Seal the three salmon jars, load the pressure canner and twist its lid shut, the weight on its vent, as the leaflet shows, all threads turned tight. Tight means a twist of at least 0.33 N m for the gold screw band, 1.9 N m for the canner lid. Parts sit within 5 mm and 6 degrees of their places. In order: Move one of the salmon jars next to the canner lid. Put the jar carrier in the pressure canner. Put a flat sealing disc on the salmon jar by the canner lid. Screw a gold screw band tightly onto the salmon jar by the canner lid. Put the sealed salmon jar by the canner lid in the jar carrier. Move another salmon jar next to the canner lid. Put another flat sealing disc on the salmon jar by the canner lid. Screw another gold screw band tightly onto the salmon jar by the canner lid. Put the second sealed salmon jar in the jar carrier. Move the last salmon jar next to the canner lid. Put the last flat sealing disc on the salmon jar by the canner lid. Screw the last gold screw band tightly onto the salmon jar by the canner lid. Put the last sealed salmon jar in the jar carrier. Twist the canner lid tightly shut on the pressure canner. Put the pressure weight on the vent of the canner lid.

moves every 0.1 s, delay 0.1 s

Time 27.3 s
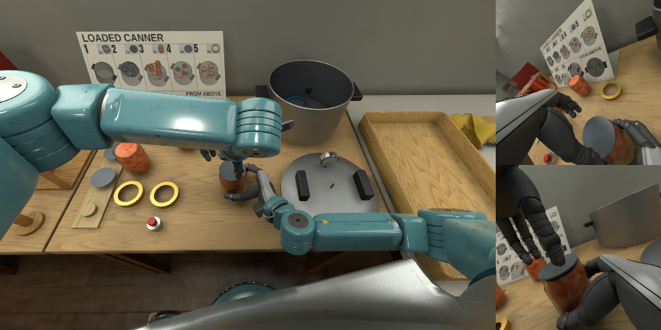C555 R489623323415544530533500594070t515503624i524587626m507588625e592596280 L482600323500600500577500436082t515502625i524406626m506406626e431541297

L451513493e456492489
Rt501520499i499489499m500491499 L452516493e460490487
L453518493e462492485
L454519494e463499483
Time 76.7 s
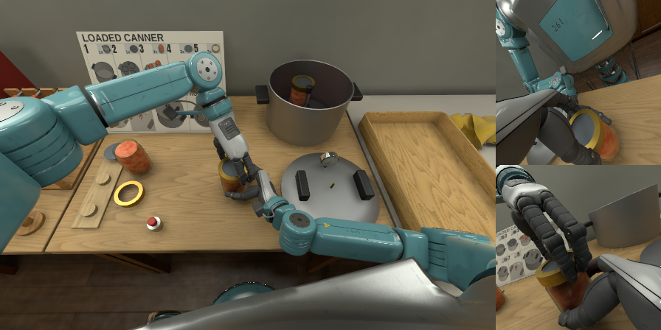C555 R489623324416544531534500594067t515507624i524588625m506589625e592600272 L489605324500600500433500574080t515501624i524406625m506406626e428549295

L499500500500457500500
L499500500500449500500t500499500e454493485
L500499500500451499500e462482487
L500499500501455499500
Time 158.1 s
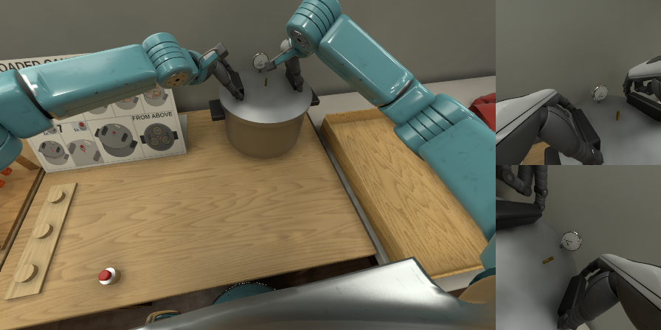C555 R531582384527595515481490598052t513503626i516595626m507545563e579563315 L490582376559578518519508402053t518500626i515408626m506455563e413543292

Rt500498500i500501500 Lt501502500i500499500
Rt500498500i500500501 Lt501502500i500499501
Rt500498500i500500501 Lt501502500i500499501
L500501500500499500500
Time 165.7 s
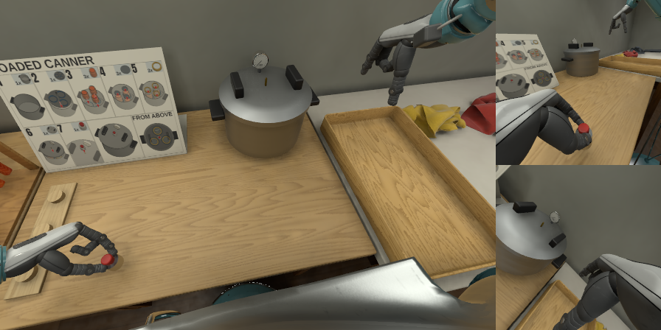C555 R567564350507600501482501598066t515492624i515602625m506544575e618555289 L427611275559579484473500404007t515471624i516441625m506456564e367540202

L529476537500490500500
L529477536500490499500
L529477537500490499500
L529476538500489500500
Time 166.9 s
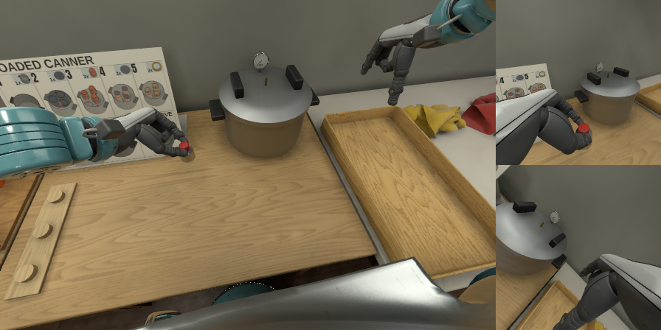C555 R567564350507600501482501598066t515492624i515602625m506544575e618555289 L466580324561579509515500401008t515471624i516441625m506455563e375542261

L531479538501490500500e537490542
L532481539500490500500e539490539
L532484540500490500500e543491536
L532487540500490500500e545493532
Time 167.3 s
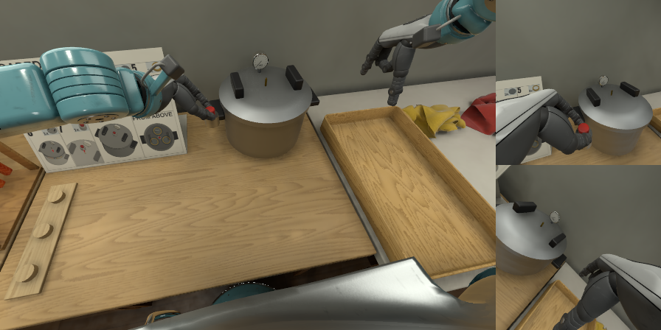C555 R567564350507600501482501598066t515492624i515602625m506544575e618555289 L479571341559579518529500404008t515471624i516441625m506455563e391537279

L533490541501490500500e547494528
L533494541501490500500e551496525
L533497542501490500500e553497521
L533498542501490500500e556499517
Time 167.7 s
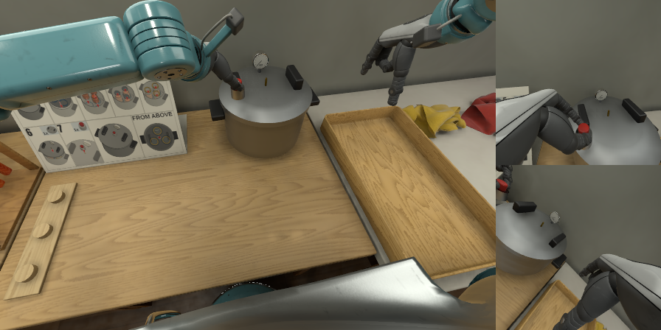C555 R567564350507600501482501598066t515492624i515602625m506544575e618555289 L493567358555579526543500410008t515471624i516441625m506455563e411534292

L530500539501491500500e554500512
L527500535500492500500e552500507
R500500500 L520500528500494500500e544500504
L514500519501496500500e531500501
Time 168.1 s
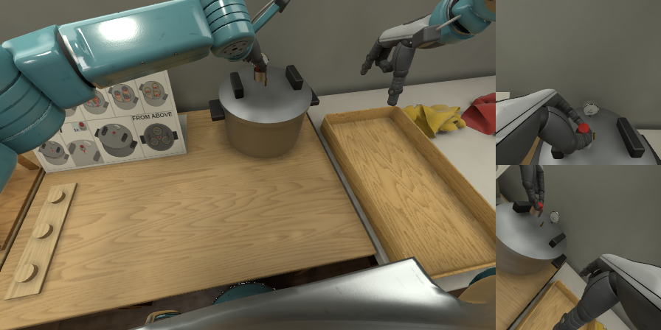C555 R567564350507600501482501598066t515492624i515602625m506544575e618555289 L506567375552579533554500416008t515471624i516441625m506455563e434534297

L506500510
L501500504
hold
hold
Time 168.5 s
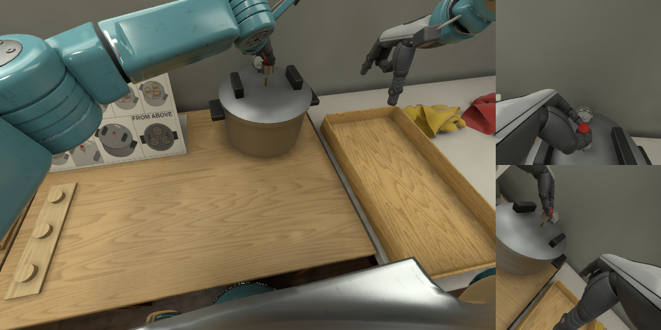C555 R567564350507600501482501598066t515492624i515602625m506544575e618555289 L510567380550579535557500418008t515471624i516441625m506455563e443534297

hold
L499505500502500501500
L499510500504500502500
L500513500504500502500
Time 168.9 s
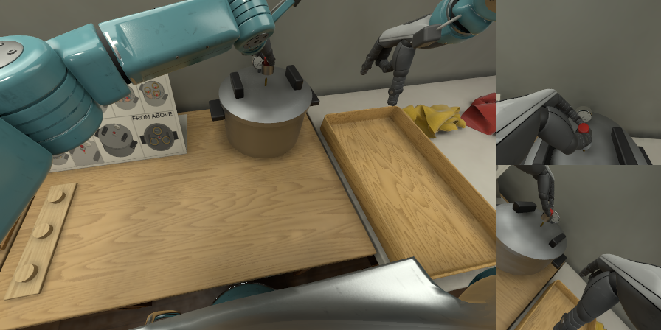C555 R567564350507600501482501598066t515492624i515602625m506544575e618555289 L510567380550579536557501418008t515471624i516441625m506455563e443535297

L500512500503500501500
L500511500
L499509500
L500508500
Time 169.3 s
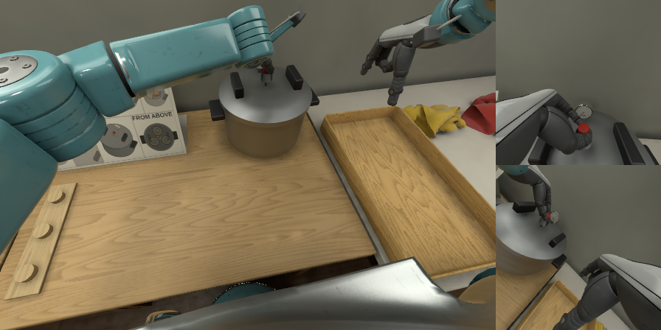C555 R568564350507600501482501598066t515492624i515602625m506544575e618555289 L510573381548578539557506418008t515471624i516441625m506455563e442538297

L500507500
L500504500
L500501500
hold
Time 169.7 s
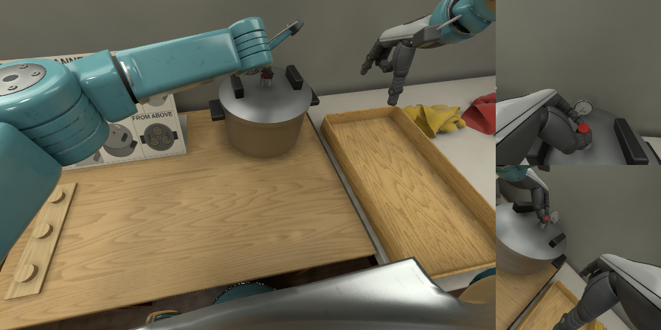C555 R568564350507600501482501598066t515492624i515602625m506544575e618555289 L510576381549578539557506418008t515471624i516441625m506455563e442540297

hold
L500500500500499500500t500494499i501507498
Lt500501500i500501500
L500499499i500499500
Lt500501500i500498500
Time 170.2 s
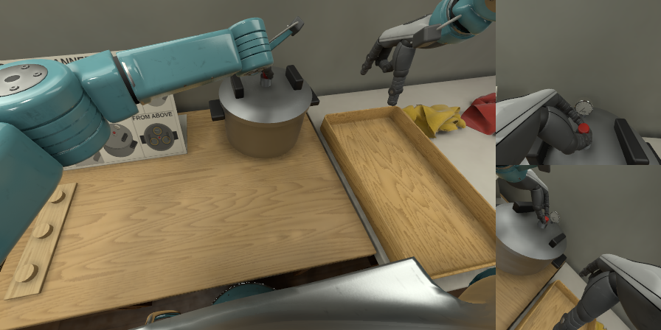C555 R567564350507600501482501598066t515492624i515602625m506544575e618555289 L510576381548578540558506419010t515472624i516440626m506455563e442540297

Lt500502500i500498500
L500498500t500503500i499497500
L500490500t500508500i499489500m500501504
L498482498499500501500t500512500i500485500
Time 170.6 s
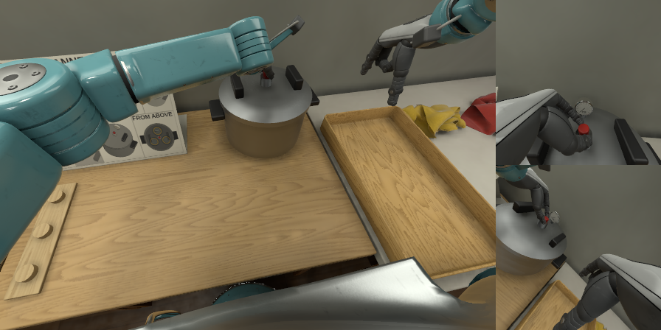C555 R567564350507600501482501598066t515492624i515602625m506544575e618555289 L510575380548578540558506419014t515474624i515437626m506455563e442539297

L492476488496500504500t500509500m500501508e491480500
L484475476493500508500t500504500e483474499
L477480465490500512500m500500506e478474497
L473486459488500514500m500500504e478477496
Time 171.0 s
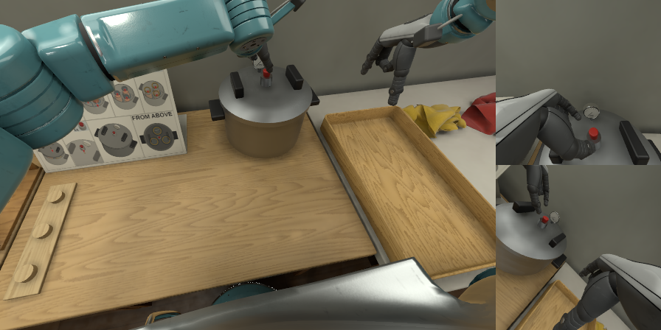C555 R568564350507600501482501598066t515492624i515602625m506544575e618555289 L505565373542584535558505418029t515484624i515423626m506457571e438532297

L471490456487499515500e480478495
L471492456487499515500
L471492456487499515500
L471493456487500515500
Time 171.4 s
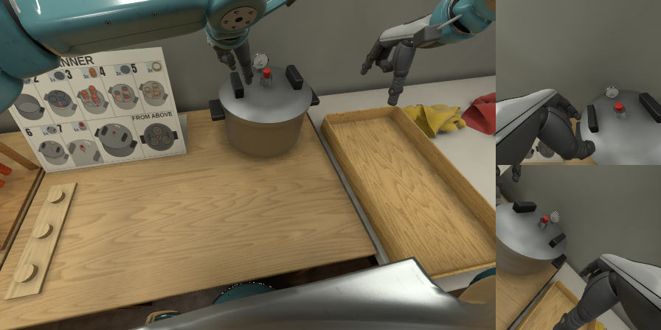C555 R568564350507600501482501598066t515492624i515602625m506544575e618555289 L492561354523595519557503418029t515484624i515423626m506457574e430523295

L474494459488500514500e489480493
L477494465489500512500e492474490
L483495474491500510500e496475491
L488498483494500507500e499479492
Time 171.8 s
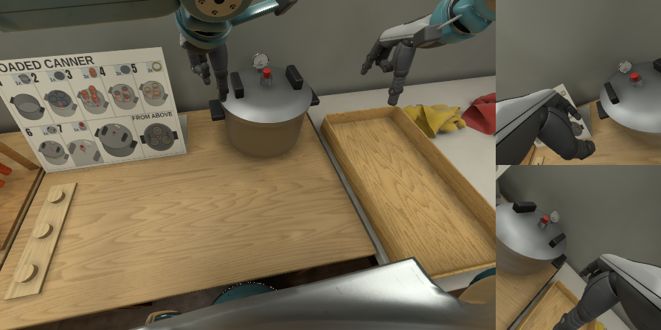C555 R568564350507600501482501598066t515492624i515602625m506544575e618555289 L481558338504600504557501418029t515484624i515423626m506457574e424514292

L494499491
L498500497498499501500
hold
hold
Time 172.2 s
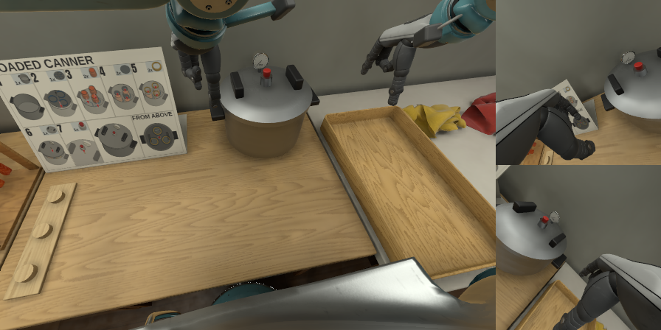C555 R568564350507600501482501598066t515492624i515602625m506544575e618555289 L479558334500600500558500418029t515484624i515423626m506457574e424509290

hold
hold
hold
hold
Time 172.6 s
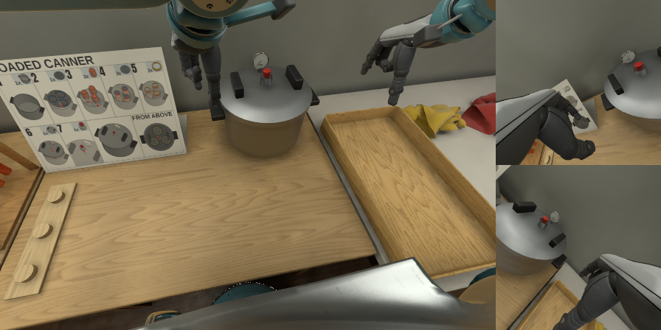C555 R568564350507600501482501598066t515492624i515602625m506544575e618555289 L479558334500600500558500418029t515484624i515423626m506457574e424509290

hold
hold
hold
hold
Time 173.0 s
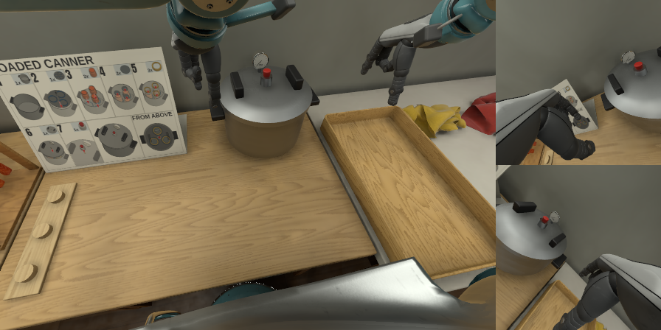C555 R568564350507600501482501598066t515492624i515602625m506544575e618555289 L479558334500600500558500418029t515484624i515423626m506457574e424509290

done
